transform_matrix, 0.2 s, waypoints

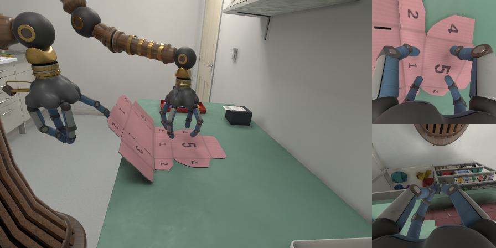R 346 -175 970, 12 11 -99, 73 66 16, 129, tips 0 -8 178, 13 0 180, -2 141 160, -14 1 180. L 703 38 916, 2 0 -100, 58 81 1, 109, tips 0 66 179, 62 0 179, 0 -63 179, -59 0 179. Base. Camera 586 -800 1266, 15 92 -36, 99 -13 9
right matrix: -0.669 0.734 0.120 0.346 0.744 0.660 0.106 -0.175 -0.002 0.161 -0.987 0.970; gripper: 0.129; thumb: 0.000 -0.008 0.178; index: 0.013 0.000 0.180; middle: -0.002 0.141 0.160; ring: -0.014 0.001 0.180
left matrix: -0.814 0.580 0.017 0.703 0.580 0.814 0.001 0.038 -0.014 0.011 -1.000 0.916; gripper: 0.109; thumb: 0.000 0.066 0.179; index: 0.062 0.000 0.179; middle: 0.000 -0.063 0.179; ring: -0.059 0.000 0.179
base: 0.000 0.000 0.000

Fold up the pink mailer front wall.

right matrix: -0.668 0.728 0.156 0.272 0.744 0.653 0.139 -0.196 -0.001 0.209 -0.978 0.950; gripper: 0.127; thumb: 0.000 -0.007 0.177; index: 0.007 0.000 0.177; middle: 0.000 0.140 0.160; ring: -0.008 0.000 0.177
left matrix: -0.984 0.177 0.002 0.654 0.177 0.984 0.004 0.045 -0.001 0.005 -1.000 0.936; gripper: 0.074; thumb: 0.000 0.047 0.179; index: 0.043 0.000 0.179; middle: 0.000 -0.044 0.179; ring: -0.040 0.000 0.179
